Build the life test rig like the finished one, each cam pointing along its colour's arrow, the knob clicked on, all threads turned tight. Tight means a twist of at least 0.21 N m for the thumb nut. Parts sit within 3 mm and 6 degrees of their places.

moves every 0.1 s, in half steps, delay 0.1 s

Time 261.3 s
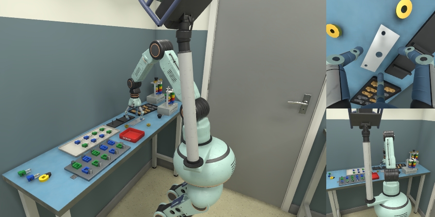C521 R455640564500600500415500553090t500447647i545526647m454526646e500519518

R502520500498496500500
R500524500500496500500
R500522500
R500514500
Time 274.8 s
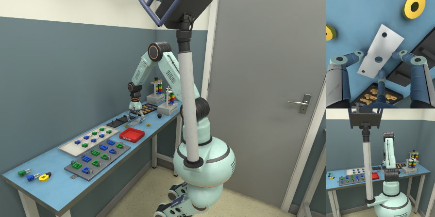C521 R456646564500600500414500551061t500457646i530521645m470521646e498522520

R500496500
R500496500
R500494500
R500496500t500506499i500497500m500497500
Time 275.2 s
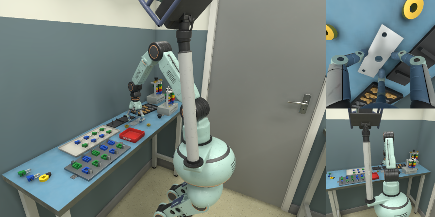C521 R456645564500600500414500551056t500461646i528519645m472520645e499521520

R500498500t500504499
Ri501498500m499498500
Rt500499500i503500500m498499500
Rt500498501i504500501m497500501
R500498500t500498501i504501501m496501501
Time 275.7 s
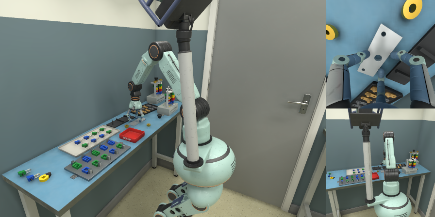C521 R456645564500600500414500551054t500463646i529518645m471518645e499521520

R502494502t500501501i500500501m500500501
R504488506500496500500t500499501i502501501m498501501
R513490513500480500500
R513496511500480500500t500499500
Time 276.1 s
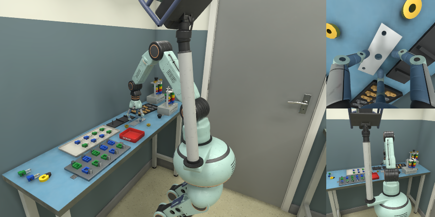C521 R457643564500600500412500548058t500463647i532518646m469518647e500520520

hold
hold
R507500508500488500500
R513500515500474500500
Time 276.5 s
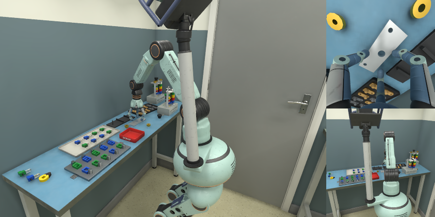C521 R458643566500600500409500541060t500462647i533519647m468519647e501520520

R517500519500468500500
R519500519500466500500
R515500515500472498500
R511500509500480498500
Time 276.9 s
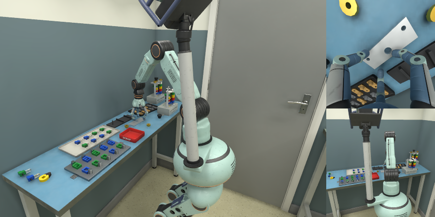C521 R462643569500600500402500519060t500462647i533519647m468519647e502520522

R504500506500488500500
R502500504
R502500502500498500500
hold
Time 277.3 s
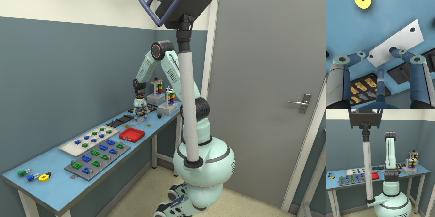C521 R463643571500600500401500511060t500462647i533519647m468519647e502520522

hold
R500502500t500499500i501501500m499501500
R502504500
R504506502
R502508502
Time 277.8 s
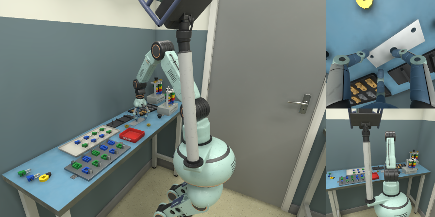C521 R464643571500600500401500511061t500461647i534519647m467519647e502520523

R500510500
R500510500502500500500
R500510500
hold
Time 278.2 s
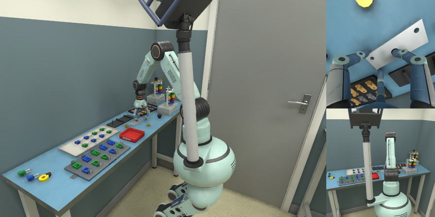C521 R464646571500600500401500511062t500461647i534520647m467520647e502521523

hold
hold
R506500498
R512500495
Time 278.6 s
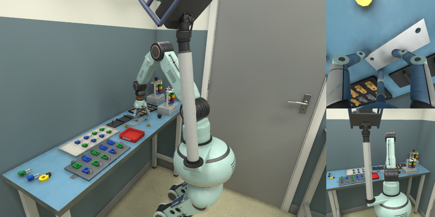C521 R464646571500600500401500511062t500461647i534520647m467520647e502521523

R521500492500502500500
R531500492500506500500
R538502493500516500500i500498500
R540500493500526500500
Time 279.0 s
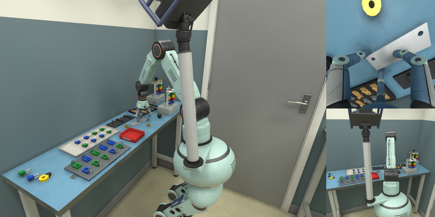C521 R470646569500600500401500517063t500461647i534521647m466520647e504519522

R536500493500530500500
R531500492500534500500i500497500
R527500492498536500500
R525500492500536500500m500499500
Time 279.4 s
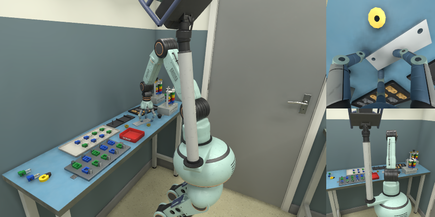C521 R477646568499600500409499541063t500461647i535519647m466521647e507517521

R525502492500536498500i498498499
R525500492500536498500m499498499
R523500492500536500500
R521500492500538500500i498500500
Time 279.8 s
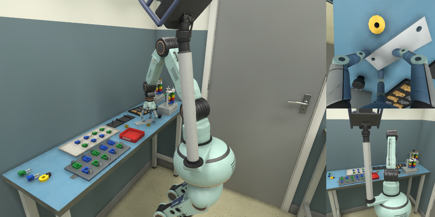C521 R482646566500600500423500564063t500461647i535518646m466520646e510515520

R519500491500538500500i498500500m500498500
R517500491500536500500i498501500
R519502491500536500500i497501500m501498500
R519502491500536500500
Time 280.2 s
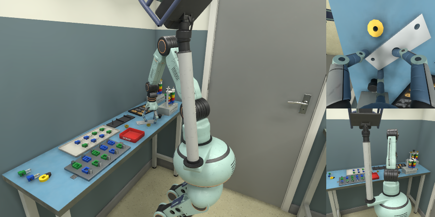C521 R486646564500600501444499583063t500461647i535519646m465520646e511514519

R517500491498536500500m501498500
R517500491498536500500
R517502491500536500500
R517502491500538500500
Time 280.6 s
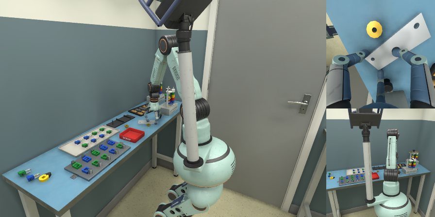C521 R490646562500600500468500595063t500461647i535519647m466520646e513512518

R517500491500538498500i496501500
R519502493500536498500
R523502492500532500500m501497501
R527502492500530500500
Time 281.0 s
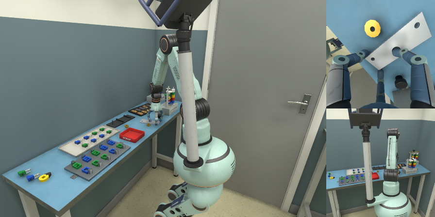C521 R494646560500600500494500600063t500461647i535519647m466520647e515511517

R533502491500520500500i495501499
R538502493500510500500m501498500
R539502491i494501499
R535500489m501500499
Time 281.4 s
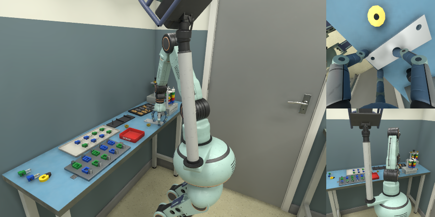C521 R501646558500600501504499600062t500461647i534521646m466518647e518510516

R527500490
R518502493i496498500
R510502495
R506500496i497497500
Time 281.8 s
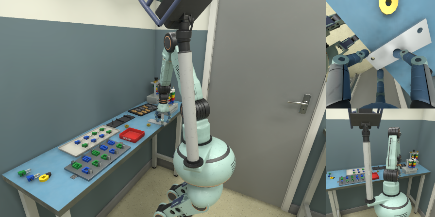C521 R505646557500600501504499600062t500461647i533522647m467518646e519509515

Ri497496500m500501500
hold
Ri498496499m499501500
hold
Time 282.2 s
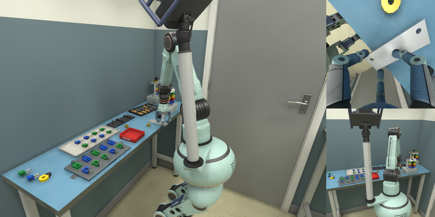C521 R506646556500600500504500600061t500461647i532519647m467519646e519509515

Ri499498499
R502500500i500498500
R506500498
R510500495i500499500
R512500493i500499500
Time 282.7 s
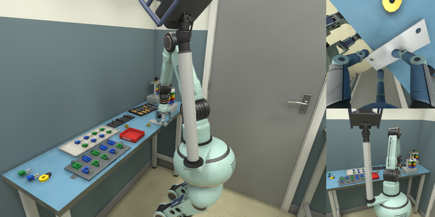C521 R507646556500600500504500600062t500461647i533519647m466519646e520508515

R515500491
R517502491i499499500
R519502491
R517500491
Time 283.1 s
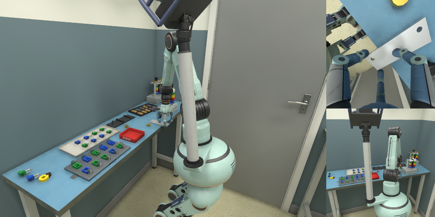C521 R510646554500600501504499600063t500461647i535519647m466519646e521508514

R516500493
R512500495
R508500495
R506502498i497499499
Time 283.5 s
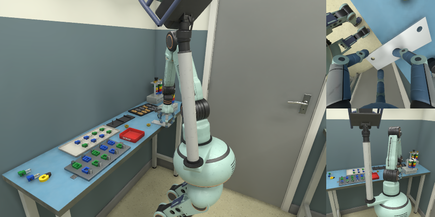C521 R513646553500600501504500600063t500461647i535519647m466519646e522507513

hold
R500500500
R498494500i497500500
R496488502500502500500t500496500i502502500m496502500
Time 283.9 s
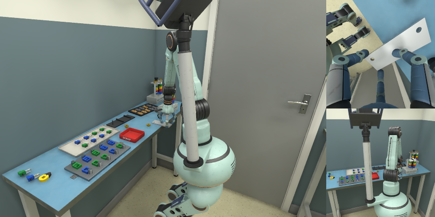C521 R513646553500600500504500600062t500461647i533519646m466520646e522507513

R496486502500508500500i504503500
R498488500500518500500
R500492498500538500500
R500494498500554500500
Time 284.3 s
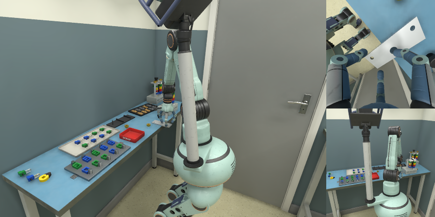C521 R513644553500600501519500598070t500457647i536521646m463521646e523506510

R500496498498560500500
R500496498500562500500
R502496498500564500500
R502496498500562500500
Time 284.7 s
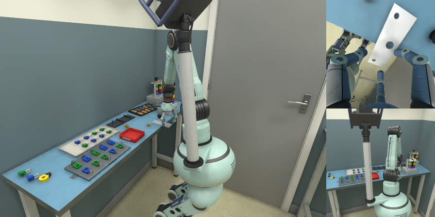C521 R513643552500600500561500579070t500457647i537522646m463521646e523505509

R500498498500558500500
R500498498500550500500
R500498498500530500500
hold
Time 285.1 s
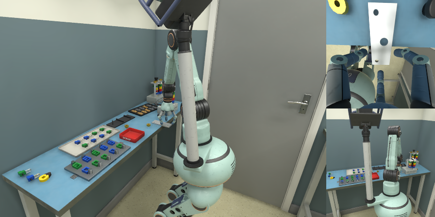C521 R513642552500600500585500553070t500457647i537522646m463521646e524505509

R500500500
hold
hold
R502506500500498500500
R502510500
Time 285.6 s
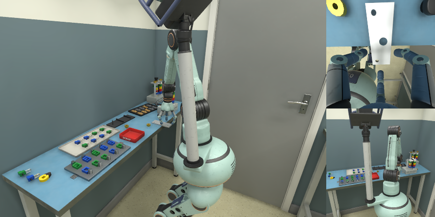C521 R513642552500600500585500553070t500457647i537522646m463521646e524505509

R502510502500498500500
R500510500
R500512500
R500512500
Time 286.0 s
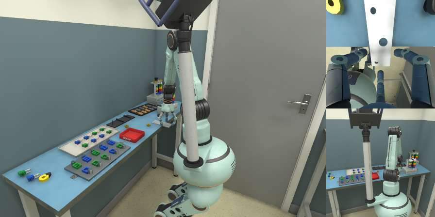C521 R513645552500600500584500554070t500457647i537522646m463521646e523506511

R500512500
R500512500
R500512500
R500508500
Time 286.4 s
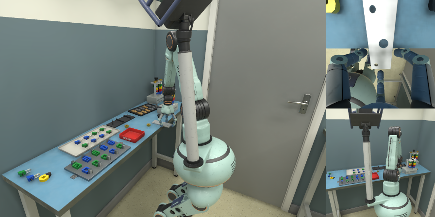C521 R513647552500600500584500554070t500457647i537522646m463521646e522507514

hold
Rt500499500
hold
Rt500502500i499499500m502499500
Rt500508500i494496500m507496500
Rt500505499m507496499
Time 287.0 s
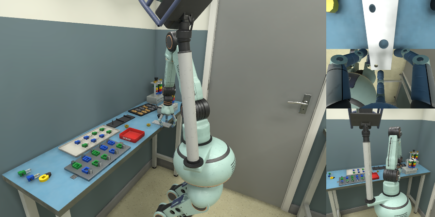C521 R513648552500600500584500554067t500459647i536521646m464521646e521508514

Rt500511498i486492497m514492497
Rt500517495i479488493m521488493
Rt500517495i480488493
Rt500518495i481487493m517490494
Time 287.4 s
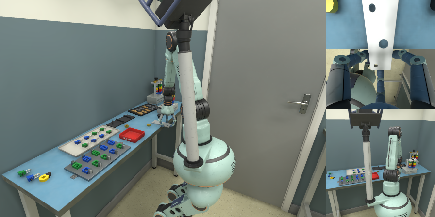C521 R513648552500600500584500554052t500464646i530519646m473515645e521508514

Ri482486493
Ri482485493m515492494
hold
hold
R500492500i482484492
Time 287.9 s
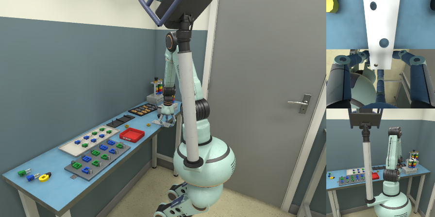C521 R513648552500600500584500554052t500465646i530519646m474515645e521508514

R498486500
R492486505
R485486509i482483492m513492495
R479488512
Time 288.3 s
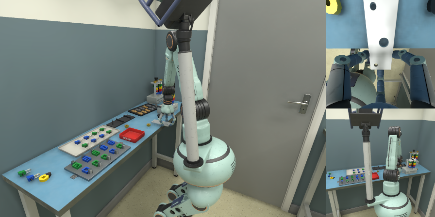C521 R512646552500600500584500554051t500465646i530519646m474515645e522507512

R477488512
R479490512
R483492509
R488496505
